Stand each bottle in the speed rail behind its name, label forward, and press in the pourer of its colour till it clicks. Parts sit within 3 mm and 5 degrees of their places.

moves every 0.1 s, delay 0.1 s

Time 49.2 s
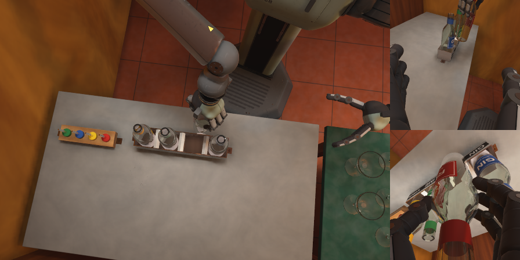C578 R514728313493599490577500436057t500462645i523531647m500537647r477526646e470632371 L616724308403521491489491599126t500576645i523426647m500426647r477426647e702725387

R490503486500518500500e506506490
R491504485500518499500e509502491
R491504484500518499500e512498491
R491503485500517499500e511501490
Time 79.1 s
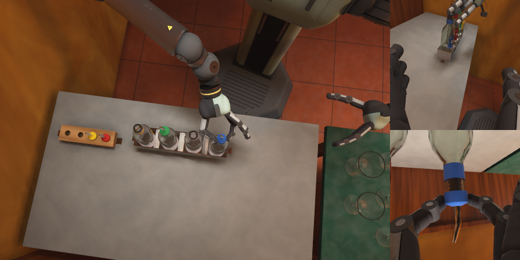C578 R528729296523562425596498528022t500481643i523586642m500521646r477577645e446667387 L616724309403521492490492599126t500576645i523426647m500426647r477426647e702725387

R499517501
hold
hold
R499511502e502498496
R499506502t500521491i500502499m500466484
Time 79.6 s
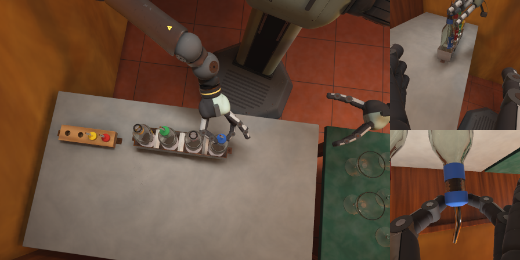C578 R528729296523562425596498528022t500481643i523586642m500521646r477577645e446667387 L616724309403521491489492599126t500576645i523426647m500426647r477426647e702725387

R499503501t500507498i500501500m500487497
R499501502t500499500m500499500
R500501502m500499500
R500501501t500499500m500500499
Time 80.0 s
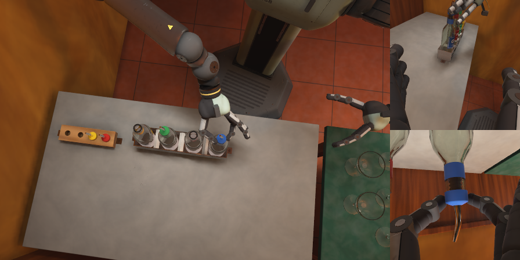C578 R528729296523564426596498528026t500480644i523586642m500523646r477577645e446665387 L616724308403521492489491599126t500576645i523426647m500426647r477426647e702725387

hold
R500498503t500497500m500501500r500502499
R499487507t500491500i500507495m500506500r500509495
R496476511t500489501i500506496m500507501r500514492
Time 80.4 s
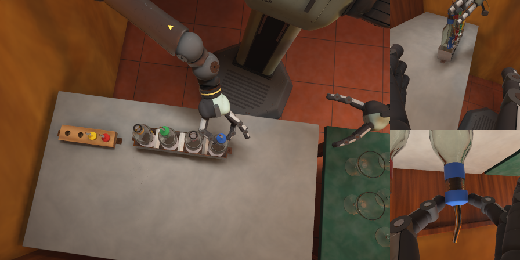C578 R528728297523564427596498528029t500478644i523586642m500525646r477578645e446665387 L616724308403521492489491599126t500576645i523426647m500426647r477426647e702725387

R487467518t500492501i500511492m500505501r500514492
R477466524m500502500r500512492
R466474526i500512490r500510493e485492551
R457483525499500500500r500508494
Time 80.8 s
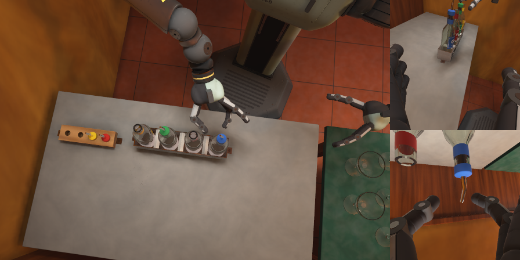C578 R520715305522564426596498528043t500470645i523593637m500530647r477593636e443659397 L616724308403521492490491599126t500576645i523426647m500426647r477426647e702725387

R453491522i500508493r500506496
R450495519500499500500r500505497
R449499514500498500500
R449503510500498500500i500503498r500501499
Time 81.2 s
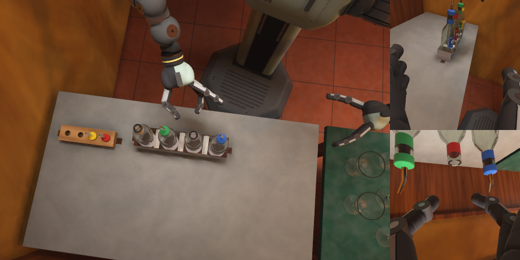C578 R499711313523563426596498529043t500469645i523599633m500530646r477602630e438663424 L615724308403521492489491599126t500576645i523426647m500426647r477426647e702725387

R449507506500498501500r500501499
R450510503500498501500i500504496
R450514500500497500500i500503497
R451518498500497500500i500502498
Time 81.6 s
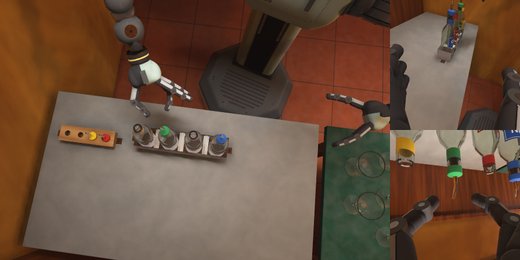C578 R477715315526563427595499532043t500469645i523601630m500530646r477601631e439669440 L615724308403521492489491599126t500576645i523426647m500426647r477426647e702725387

R453521498500498501500
R454524499500498501500
R457527499e500501497
R458529499500499500500
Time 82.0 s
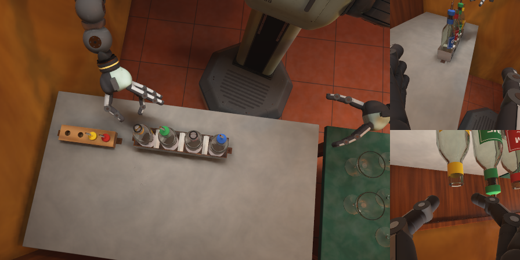C578 R456725314529563428593499536043t500469645i523602629m500530646r477601631e439672442 L615724308403521491489491599126t500576645i523426647m500426647r477426647e702725387

R459529499
R460532501500500501500
R461533501500500501500
R462534500
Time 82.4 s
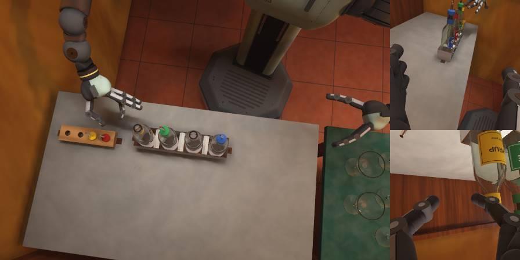C578 R437739314529563428593499538043t500469645i523602629m500530646r477601631e438673438 L615724308403521491489491599126t500576645i523426647m500426647r477426647e702725387

R463534500500500501500
R463535501
R464535501
R466534501
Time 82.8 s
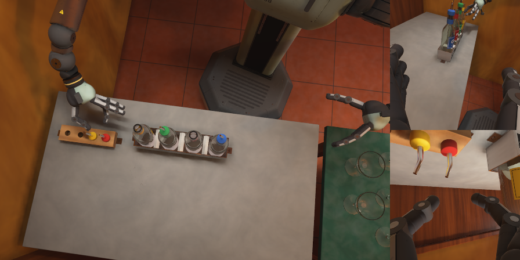C578 R421755313530564429592500538043t500469645i523602629m500530646r477601631e437677429 L615724308403521491489491599126t500576645i523426647m500426647r477426647e702725387

R471530501
R478523501
R488512501
hold
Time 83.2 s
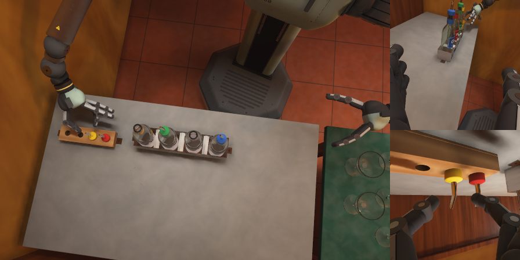C578 R409767313530564429592500538043t500469645i523602629m500530646r477601631e438684418 L615724308403521491489491599126t500576645i523426647m500426647r477426647e702725387

R501499501
hold
R501500500t500501500m500499500
R503505495t500502500m500497500r500501499
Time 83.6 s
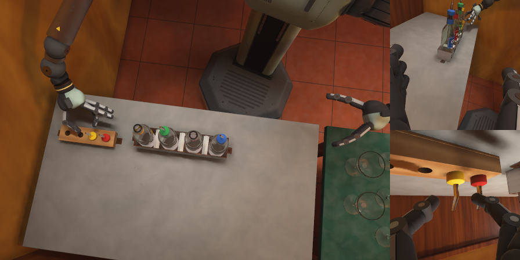C578 R409768314529564429593500538043t500469645i523602629m500530646r477601631e438684417 L615724308403521492489491599126t500576645i523426647m500426647r477426647e702725387

R506510491t500509498i500496503m500486497r500499500
R507513490t500501500i500501500m500498500r500501499
R505513492t500508499i500498502m500490498r500501499
R505512493t500497501i500502498m500506502r500504496
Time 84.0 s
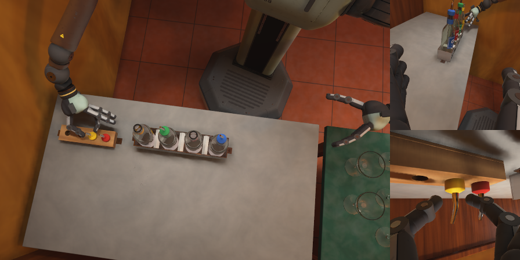C578 R411773310529564429593500538032t500473644i523601630m500523645r477599633e439687414 L615724308403521491489491599126t500576645i523426647m500426647r477426647e702725387

R504510494
R502505497
Rr500502498
Rm500501500
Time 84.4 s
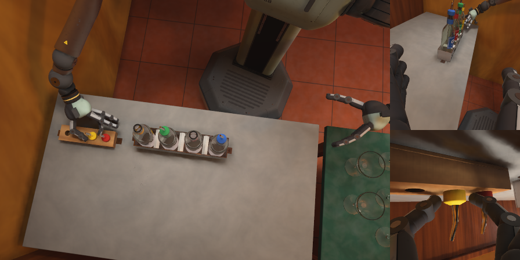C578 R412777308529564429593500538038t500472645i523602629m500527647r477598633e440690410 L615724308403521492489491599126t500576645i523426647m500426647r477426647e702725387

R501498500t500502500m500498500r500504496
Rt500505500m500494500
hold
Rt500505500m500494500
Rt500505500m500494500
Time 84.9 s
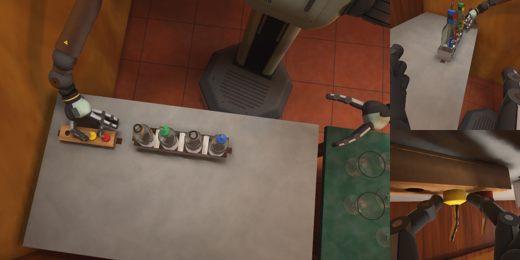C578 R412776307529564429593500538030t500475645i523602629m500523647r477598634e440690410 L615724308403521492489491599126t500576645i523426647m500426647r477426647e702725387

Rt500505500m500494500
Rt500505499i500500501m500491497
Rt500516493i500498502m500474488r500502498
Rt500526488i500495504m500460477r500499501
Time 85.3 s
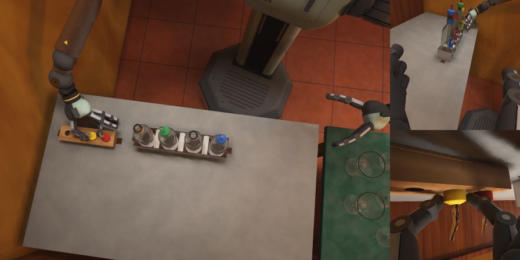C578 R412776307529564429593500538026t500477645i523603629m500520647r477598634e440690410 L615724308403521492489491599126t500576645i523426647m500426647r477426647e702725387

Rt500529485i500494505m500458474r500496503
R501497501t500529486i500494505r500495504
R501486501i500494505r500495504
R501472501i500494505m500458474r500495503e496480508
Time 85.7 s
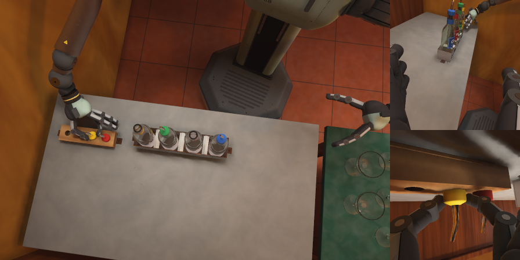C578 R412776307529564429593500538023t500479644i523597634m500519646r477593637e440690410 L615724308403521492489491599126t500576645i523426647m500426647r477426647e702725387

R503458501i500493505
R507450501i500493504r500497502
R514448501500499500500i500493504r500495503
R521449500i500493504r500494503
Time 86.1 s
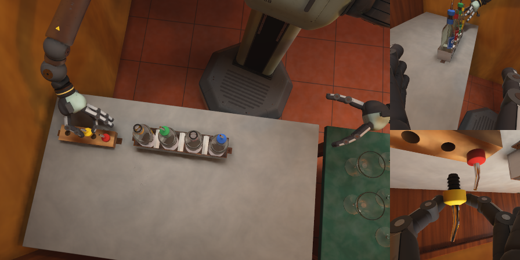C578 R414757307529564428593500537023t500479644i523588640m500519646r477589640e438680417 L615724308403521492489491599126t500576645i523426647m500426647r477426647e702725387

R528454500i500493504r500497502
R533456499500499500500i500493503r500497501
R536460499r500497501
R539462497i500496501r500498501
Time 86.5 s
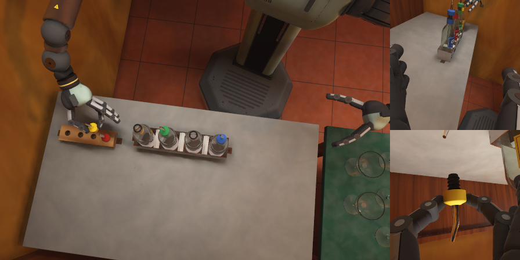C578 R426737307529564429592501538023t500479644i523580644m500519646r477583643e437672427 L615724308403521492489491599126t500576645i523426647m500426647r477426647e702725387

R543466497i500498501r500497501
R546470497r500496501
R548475498r500497501e501493505
R549482498r500498501e500494502
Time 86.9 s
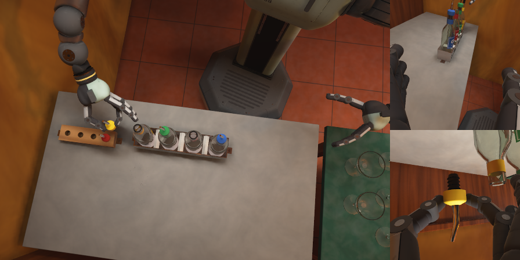C578 R445723306529564429592501538023t500479644i523578645m500519646r477579644e438669432 L615724308403521492489491599126t500576645i523426647m500426647r477426647e702725387

R544489499e501495498
R533496500e500497498
R518498500e500501497
R506499501e500500499
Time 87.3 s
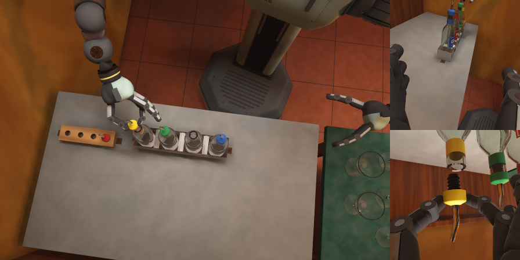C578 R462719305529564429592501539023t500479644i523578645m500519646r477578645e438667433 L615724308403521492489491599126t500576645i523426647m500426647r477426647e702725387

R501499501500499499500e500501498
Re500501498
R500500501
hold
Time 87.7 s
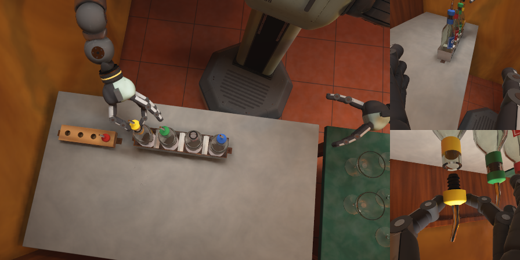C578 R463719305530564429592500539023t500479644i523578645m500519646r477578645e438668432 L615724308403521492489491599126t500576645i523426647m500426647r477426647e702724387

hold
R500504501500501500500
R499509501
R499513501500501499500
R500514501
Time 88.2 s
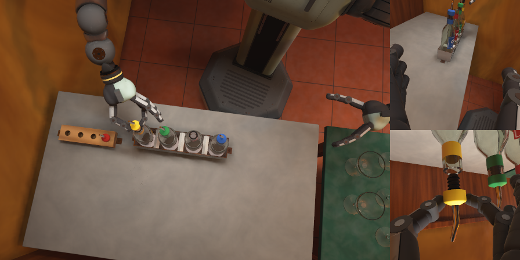C578 R462722305530564429592500538023t500479644i523578645m500519646r477578645e438668432 L615724308403521492489491599126t500576645i523426647m500426647r477426647e702725387

R501514501
R501512501
R500510501
R500507501
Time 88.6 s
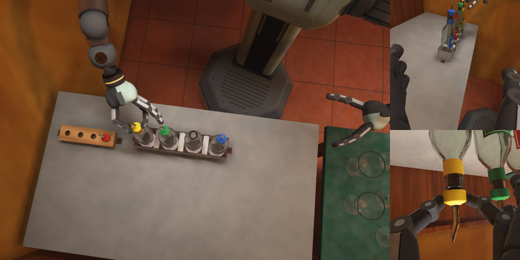C578 R462728305530563429592499538023t500479644i523578645m500519646r477578645e437670432 L615724308403521491489491599126t500576645i523426647m500426647r477426647e702725387

R500509501
R500512501
R500515501
R499517501
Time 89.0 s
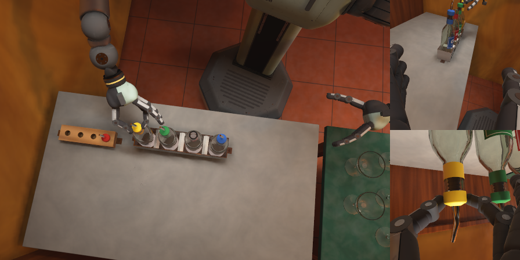C578 R462729305530562428592499538023t500479644i523578645m500520646r477578645e437670432 L616724309403521492489491599126t500576645i523426647m500426647r477426647e702724387

R499517502
hold
hold
R500507502
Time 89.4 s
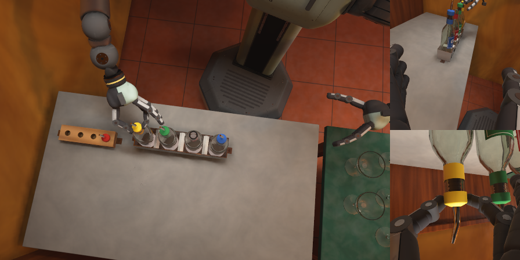C578 R462729305530562427593500538022t500480643i523578645m500520646r477578645e437671432 L616724309403521491489492599126t500576645i523426647m500426647r477426647e702724387

R500499502
R500495501
R500493501
Rt500525489m500460478r500499500
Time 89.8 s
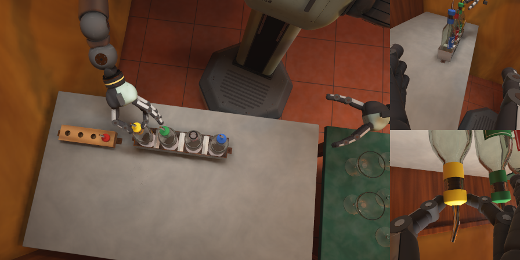C578 R462728305530564429593498538023t500479644i523578645m500520646r477578645e437670432 L615724308403521491489491599126t500576645i523426647m500426647r477426647e702725387

R501494502t500526488m500459477
R500496503t500528487m500457475
Rr500501500
R500500501
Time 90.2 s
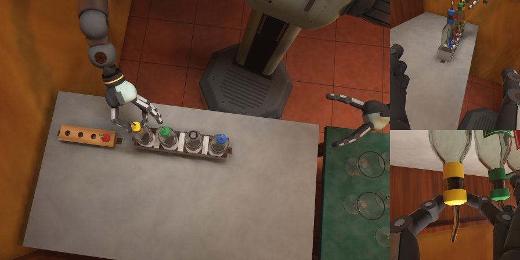C578 R462727305530564429593499538023t500479644i523578645m500520646r477577645e438670432 L615724308403521492489491599126t500576645i523426647m500426647r477426647e702725387

R501502501
R501504501
R501503501
R500502502t500526488m500460478r500499500
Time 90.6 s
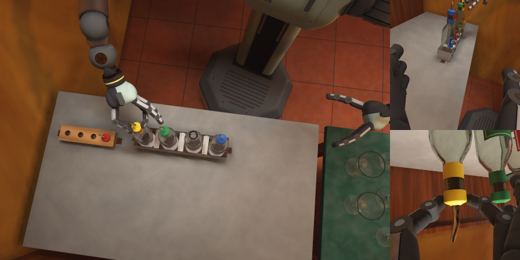C578 R462728305530563429593499538023t500479644i523578645m500520646r477578645e437670432 L615724308403521492489491599126t500576645i523426647m500426647r477426647e702725387

R500502502t500520492i500498501m500468485r500497501
Rt500514495i500497501m500476490r500497501
Rt500517494i500498501m500472488r500499500
Rt500522491i500501500m500466483r500501500
Rt500525489m500462480
Rt500520492i500501500m500469486
Rt500507498i500499500m500489497r500499500
Rt500499500m500500501r500498500
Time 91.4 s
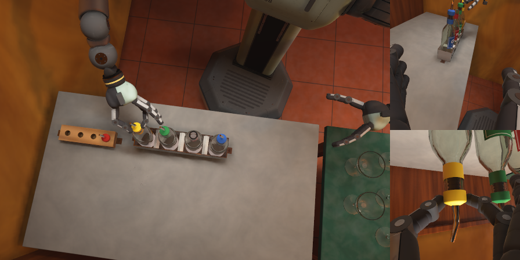C578 R462728305530563429593499538023t500479644i523577646m500520646r477577646e438671432 L615724308403521492489491599126t500576645i523426647m500426647r477426647e702725387

Rm500501500
Rt500499500
Rt500499500m500500499
Rt500497500i500501499m500502499r500502499
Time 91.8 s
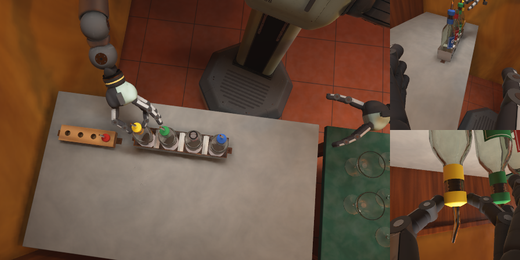C578 R462729305530563429593499538028t500477644i523576646m500523647r477575646e437671432 L615724308403521492489491599126t500576645i523426647m500426647r477426647e702725387

Rt500492500i500510495m500507499r500510496
Rt500491500i500514493m500508499r500517491
Rt500494500i500519490m500506500r500519489
Ri500514491m500502501r500516490
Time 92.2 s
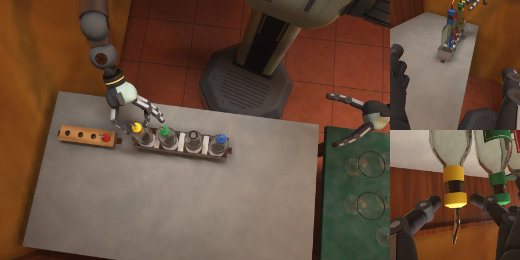C578 R462729306530564429593499538042t500469645i523589639m500529646r477589639e437671432 L615724308403521492489491599126t500576645i523426647m500426647r477426647e702725387

Ri500513491r500512491
Ri500506495r500508494
Ri500508493
Ri500504496r500504496
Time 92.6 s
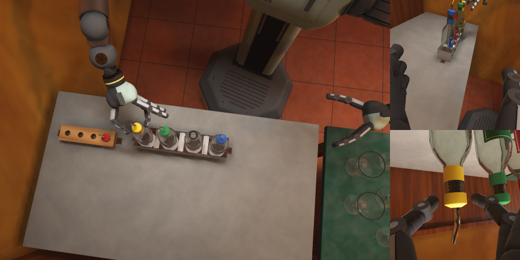C578 R462729306530564429593499538043t500469645i523599632m500530647r477600631e437671432 L615724308403521492489491599126t500576645i523426647m500426647r477426647e702725387

Ri500504497r500502498
R500497502i500503497
R497491510r500503497
R491487518i500502498
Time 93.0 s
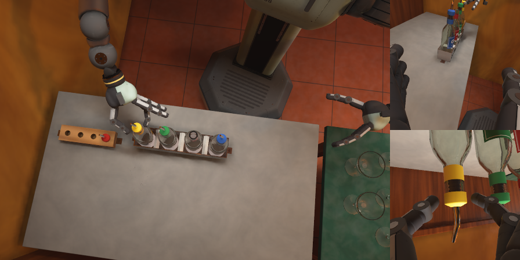C578 R462728306530564429593499538043t500469645i523602630m500529647r477600632e438671432 L615724308403521492489491599126t500576645i523426647m500426647r477426647e702725387

R479493522500501500500
R469505522500503500500
R464519515499503500500
R464530507499503500500
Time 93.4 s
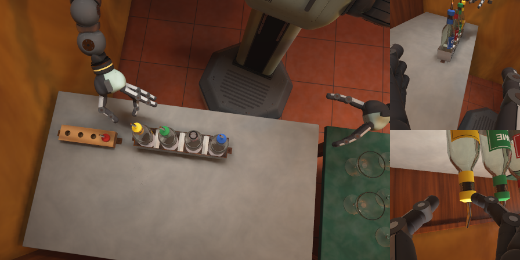C578 R451728315528563428594499535043t500469645i523603629m500529647r477600631e439672441 L615724308403521492489491599126t500576645i523426647m500426647r477426647e702725387

R465536502
R468536499500501501500e497503487
R469539498e498502482
R472540496500501501500
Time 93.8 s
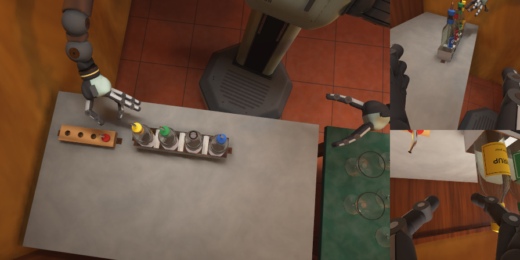C578 R436744315526563427594499533043t500469645i523603629m500529647r477600631e438674439 L615724308403521491489491599126t500576645i523426647m500426647r477426647e702724387

R475541495
R478540494500501501500
R482534494500502501500
R487525496
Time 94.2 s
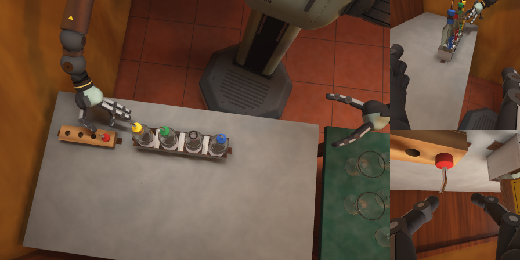C578 R425762312525564427595500533043t500469645i523603629m500529647r477600631e437678429 L615724308403521491489491599126t500576645i523426647m500426647r477426647e702725387

R494513498
R499503500
hold
hold
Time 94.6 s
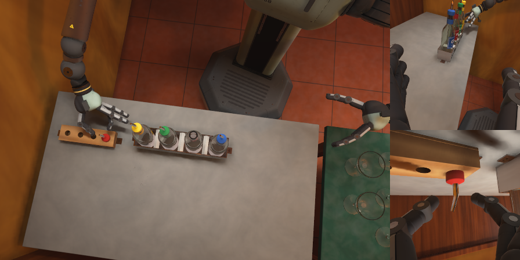C578 R422767311524564427595500532043t500469645i523603629m500529647r477600631e437681424 L615724308403521492489491599126t500576645i523426647m500426647r477426647e702725387

hold
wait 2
R502499500
hold
hold
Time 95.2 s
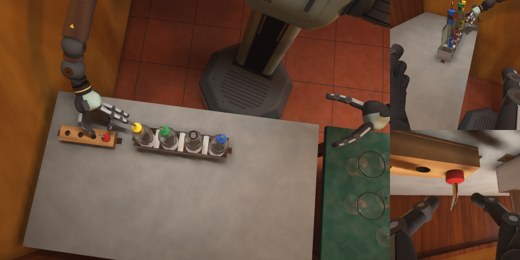C578 R422767311524564427595500531043t500469645i523603629m500529647r477600631e437681424 L615724308403521492489491599126t500576645i523426647m500426647r477426647e702725387

hold
R503508496m500499500r500502498
R505518490t500505499i500498502m500491498r500501499
R505520488t500501501i500500501m500498500r500502498
R504516490t500503500i500499501m500495499
